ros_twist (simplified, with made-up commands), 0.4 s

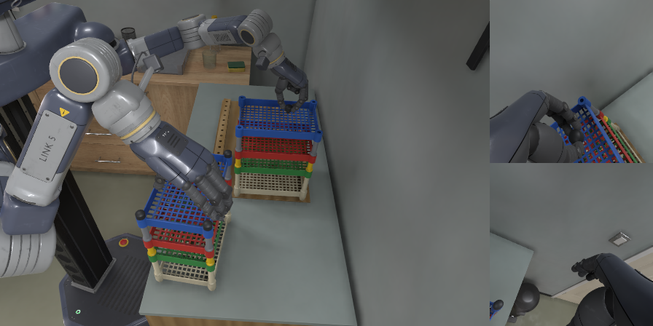R 561 -209 524, 0 0 -100, 100 0 0, 96, tips 15 -12 123, 21 106 124, 4 106 125, -13 107 122, -28 104 102. L 637 278 391, -1 0 -100, -98 -20 1, 14, tips 15 -31 124, 24 -60 125, 7 -61 125, -10 -43 56, -22 -42 51. Base. Camera 733 -520 945, -19 68 -71, 95 30 4

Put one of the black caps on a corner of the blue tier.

right_twist: {linear: {x: 0.000, y: -0.001, z: 0.000}, angular: {x: 0.00, y: 0.00, z: 0.00}}
right_gripper: {position: 0.096}
right_thumb: {thumb_x: 0.000, thumb_y: 0.000, thumb_z: 0.000}
right_index: {index_x: 0.000, index_y: 0.000, index_z: 0.000}
right_middle: {middle_x: 0.000, middle_y: 0.000, middle_z: 0.000}
right_ring: {ring_x: 0.000, ring_y: 0.000, ring_z: 0.000}
right_little: {little_x: 0.000, little_y: 0.000, little_z: 0.000}
left_twist: {linear: {x: 0.210, y: -0.003, z: -0.012}, angular: {x: 0.00, y: 0.00, z: 0.10}}
left_gripper: {position: 0.000}
left_thumb: {thumb_x: 0.000, thumb_y: 0.000, thumb_z: 0.000}
left_index: {index_x: 0.000, index_y: 0.000, index_z: 0.000}
left_middle: {middle_x: 0.000, middle_y: 0.000, middle_z: 0.000}
left_ring: {ring_x: 0.000, ring_y: 0.000, ring_z: 0.000}
left_little: {little_x: 0.000, little_y: 0.000, little_z: 0.000}
cmd_vel: {linear: {x: 0.000, y: 0.000}, angular: {z: 0.000}}
